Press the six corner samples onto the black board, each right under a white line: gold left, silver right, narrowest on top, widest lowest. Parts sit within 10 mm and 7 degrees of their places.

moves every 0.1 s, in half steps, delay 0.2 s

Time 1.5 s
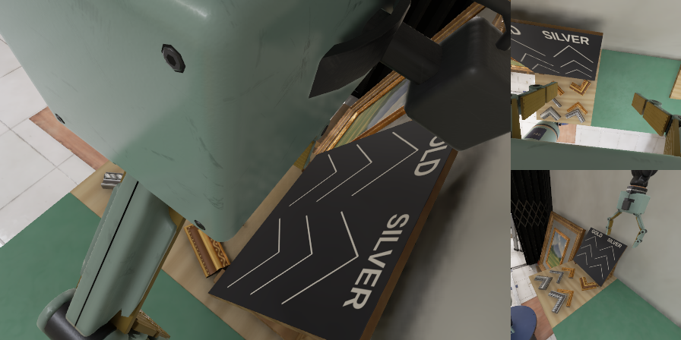C557 R498564277500600500441500419176e457454384

hold
B500503500
B500512500
B500524500
B500536500
B500546501
B500554501
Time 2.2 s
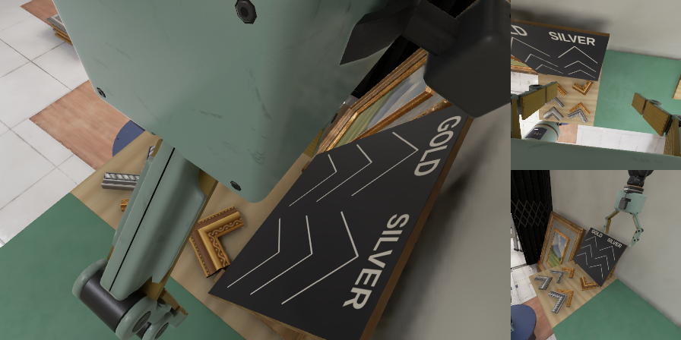C557 R505564286500600501441501419176e462454391

B500559500
B500561500
B500561500
B500559501
B500554501
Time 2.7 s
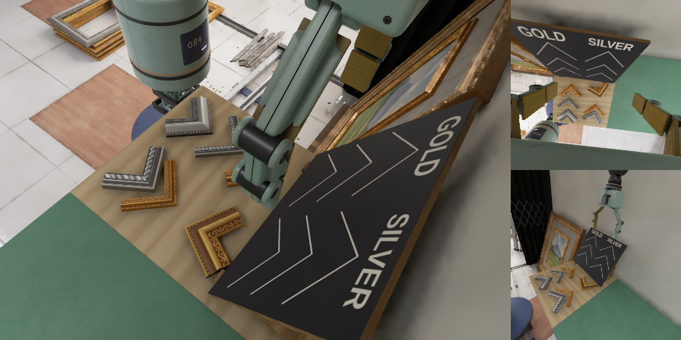C557 R525564312500600500441500419176e481454417

B500547500
B500538500
B500527500
B500514500
hold
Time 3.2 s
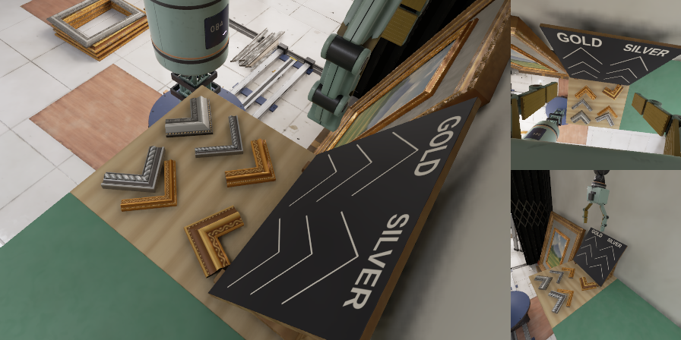C557 R537564329500600500441499419176e495454436

hold
hold
hold
hold
R487516512500496500460
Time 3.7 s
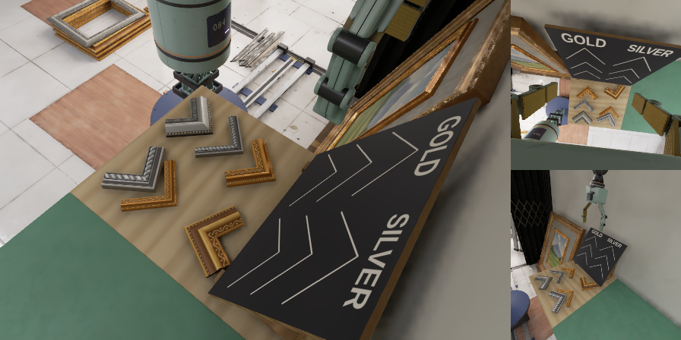C557 R537564329500600500441500419176e495454436

R470532526500492500460
R456546539500484500460
R449554545500478500460
R446562548500474500460
R445562551500472500460
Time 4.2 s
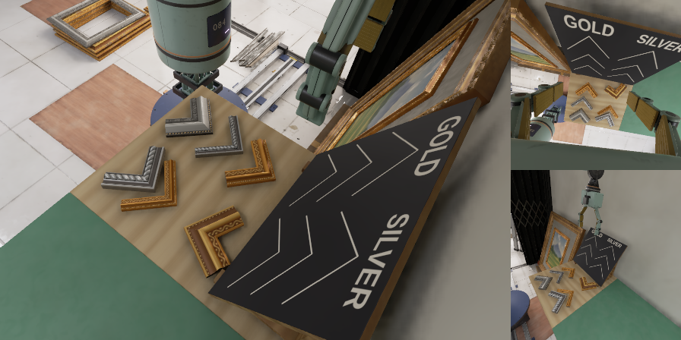C557 R529573336500600500451500413142e491450441

R445562551500472500460
R445562551501472502460
R444564549501472502460
R448566548503474501460
R451562545503476501500
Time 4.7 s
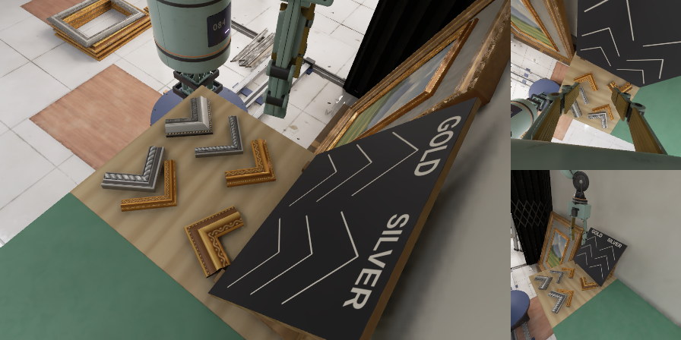C557 R514591350501600499476499403070e484445447

R458556539501480502500
R471544528501486502500
R480530517
R490516507
hold
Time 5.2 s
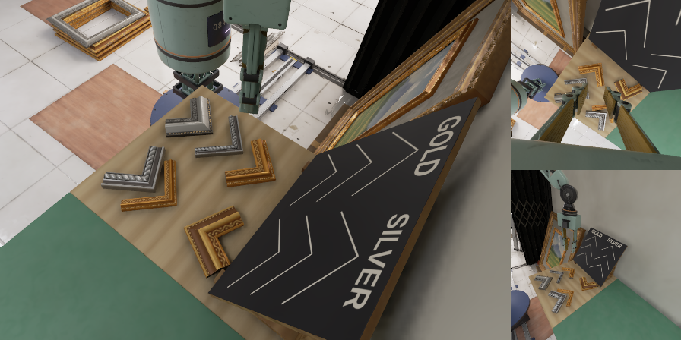C557 R504604359501600499491499400044e481445448

R500500500501500502500
hold
R499502503
R490518509500498500500
R482538516500494500500
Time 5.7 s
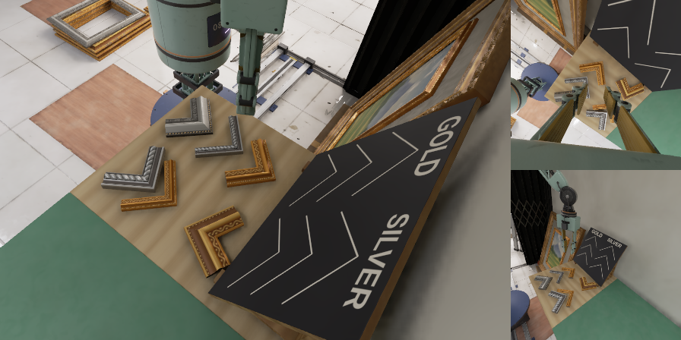C557 R504605359500600500491500400044e481445447

R476560522500490500500
R471572528500488500500
R467582529500486500500
R469586529500486500500
R474588525500486500500
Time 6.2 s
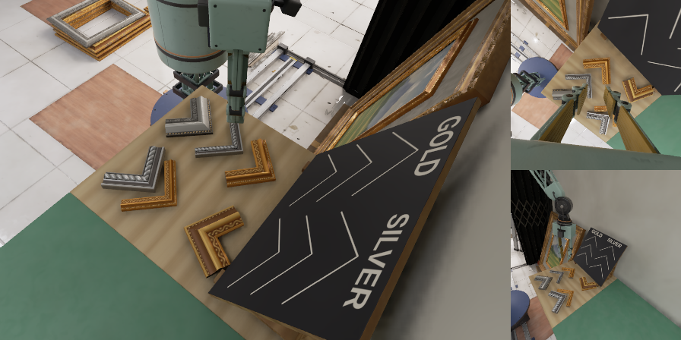C557 R497622365500600500500500400044e480448441

R478588522500486500500
R482582516498486501500
R487572512499488503500
R494556506
R498540501500498500500
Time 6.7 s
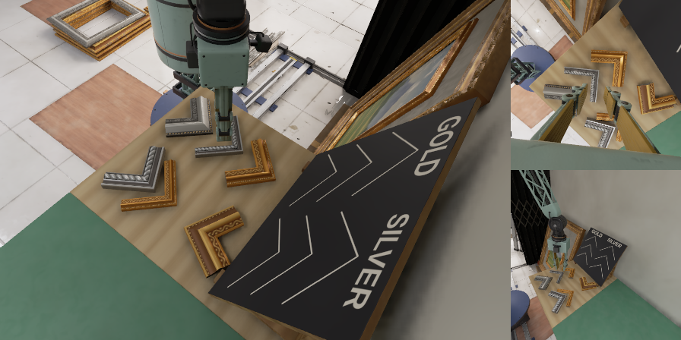C557 R491644371500600500513500401044e480457428

R499518503500498500500
R500504500
hold
hold
hold
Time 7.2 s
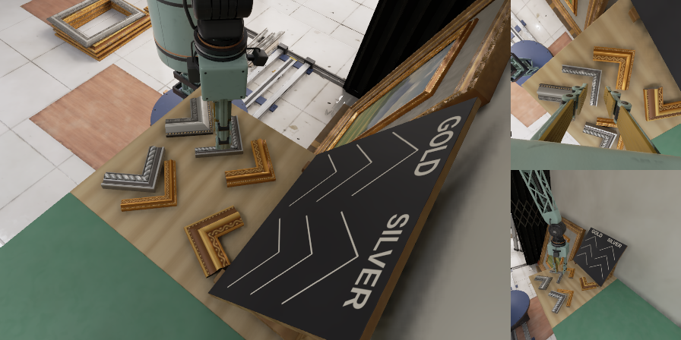C557 R491650371500600500515500401044e481460424

hold
R498520501
R498540501
R498554501
R498552501
R500542500
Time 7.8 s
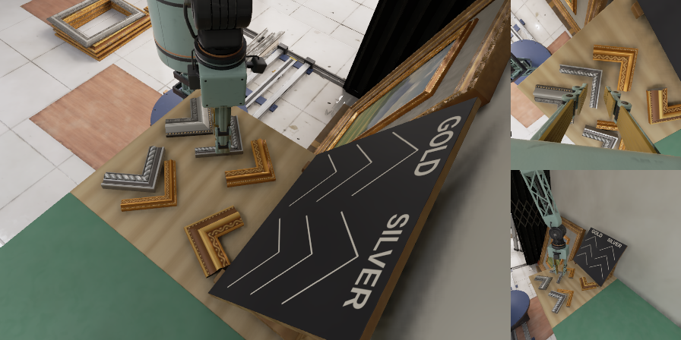C557 R491657371500600500515500401044e481465418

R500530500
R501514502
hold
hold
hold
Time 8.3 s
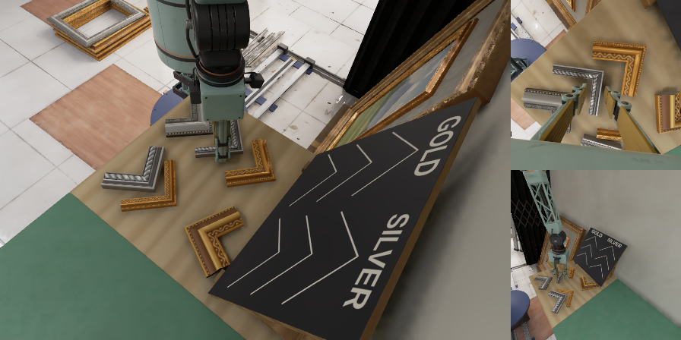C557 R491664371500600500515500401044e482469413

R500500500500500500460
R500500500500500500460
R500500500500500500460
hold
R500500500500500500467
hold
R500496500
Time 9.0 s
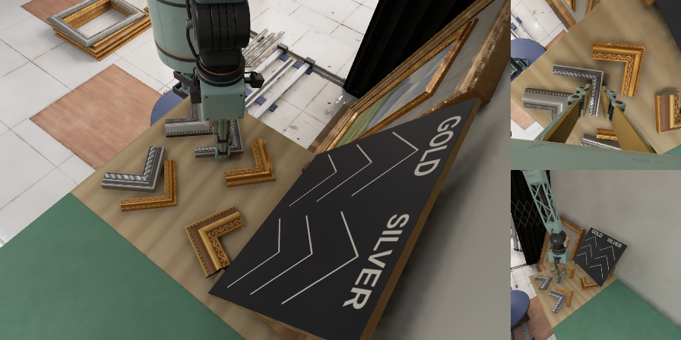C557 R491664371500600500515500401024e483469414

R500476500
R501454496498498501500
R505432477490494501500
R511422457482490502500
R517418440475488501500
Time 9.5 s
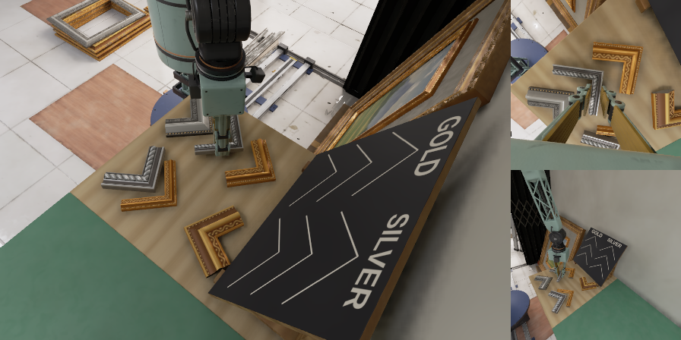C557 R491657370500600498516498401024e482463420

R519422427468488499500
R523428419463490497500
R522430418462492493500
R523440421467496489500
R520446429470498486500
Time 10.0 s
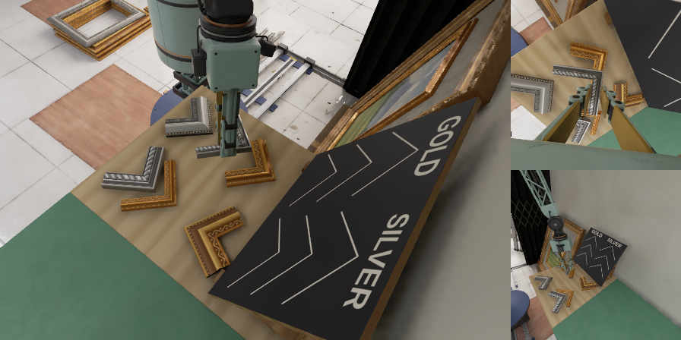C557 R496634350503595470526470408024e481452435

R516458438475500487500
R510470457482500489500
R506480471489500491500
R505484477493498490500
R507486481493498492500
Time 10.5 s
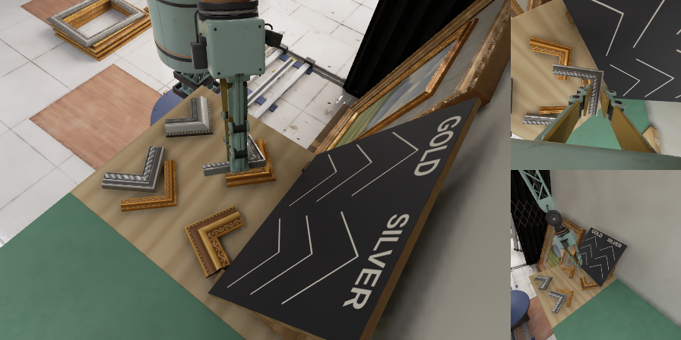C557 R500624336511588453522452415024e478450437

R506486479493500492500
R505484477493500492500
R505484477493500492500
R509480468492500488500
R514466445487500479500
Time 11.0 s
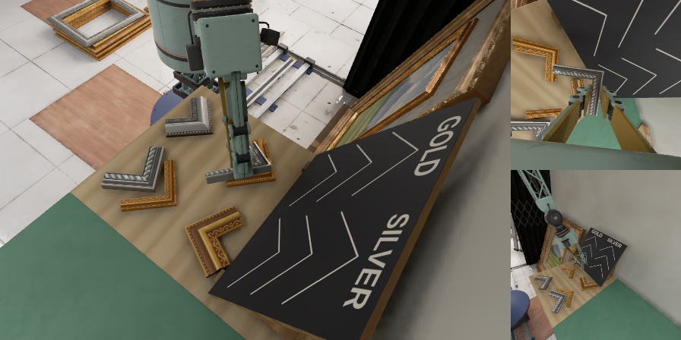C557 R502621331517584449519446418024e476450437

R521454426484500469500
R524452423484498463500
R523454426486496462500
R521456428489494459500
R522460430493492458500
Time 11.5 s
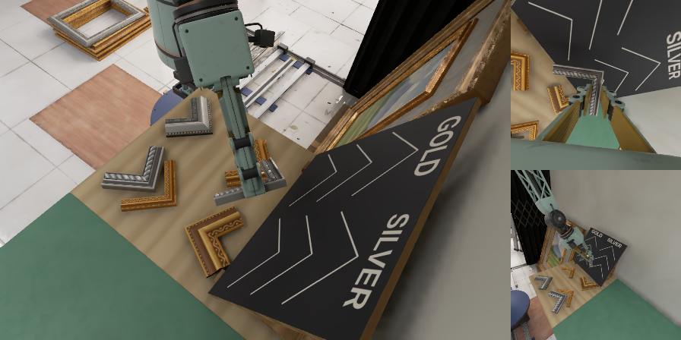C557 R507610313537571440504434425024e470453432

R521462433498490459500
R521466435501488462500
R521468435504486465500
R521472439504486472500
R520480450502490480500
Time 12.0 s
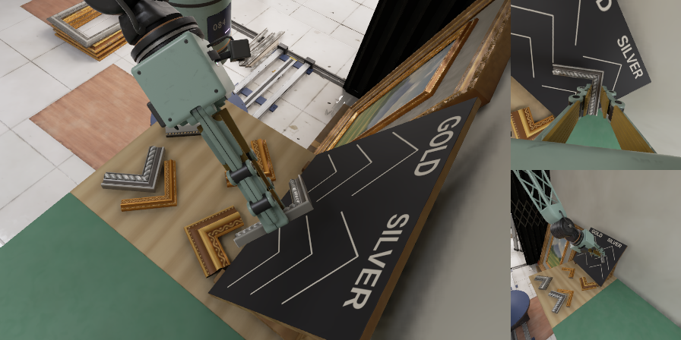C557 R513601297561557444490436424024e461463418

R516488465
R509494482
hold
R499500498
hold
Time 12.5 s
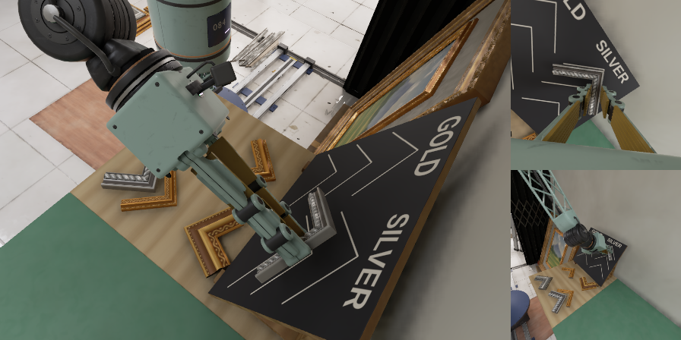C557 R517597288570550449487439422024e459469412

R505504494
R515512487
R525520480
R527520479
R520516485
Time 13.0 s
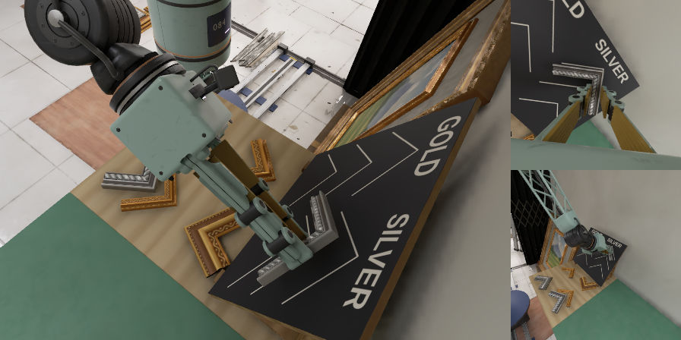C557 R519599286570550449487439422024e461471409

R513510489
R510506493
R508506493
R508506493
hold
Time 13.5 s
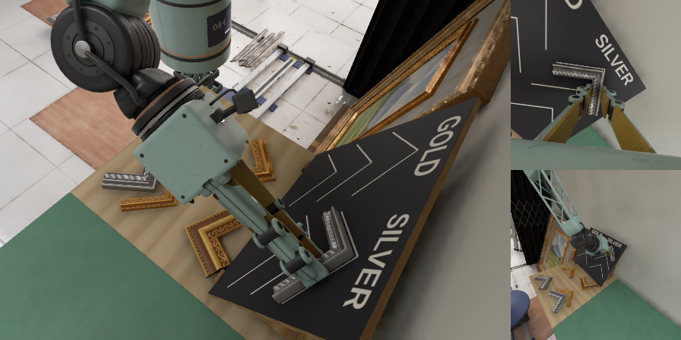C557 R523602282570550449487439422024e463474407

hold
R505504496
R503502497500500500512
hold
hold
hold
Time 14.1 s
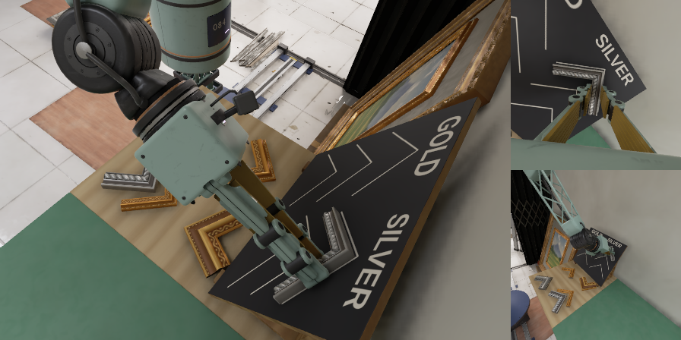C557 R524602282570550449487439422033e463474407

hold
hold
R485488511
R464476526500502500523
R447466546503508501500
R443470558506516506500
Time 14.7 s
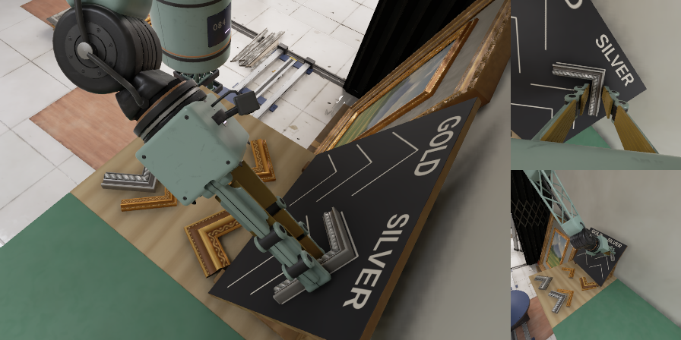C557 R520600285569550448486438422036e461471409

R453482563508526512500
R462496565511532515500
R475516567514534519500
R480526569517534520500
R487534573521534519500
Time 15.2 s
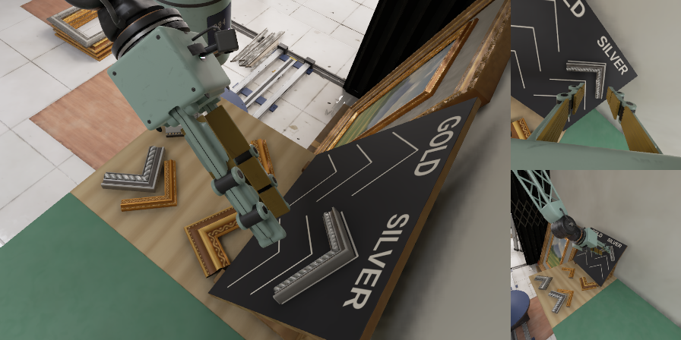C557 R509596299554557438475441423059e463455428

R492542574524534517500
R497548578528534516500
R504552578531534513500
R507556575533532511500
R510556570532532507500
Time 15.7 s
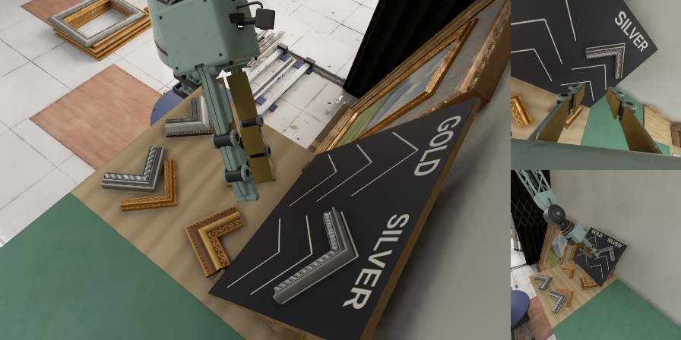C557 R506606318526574439458451423059e474448441

R511558568531534505500
R513562569532534502500
R515566569534536500500
R518566572534538495500
R520566569534540495500
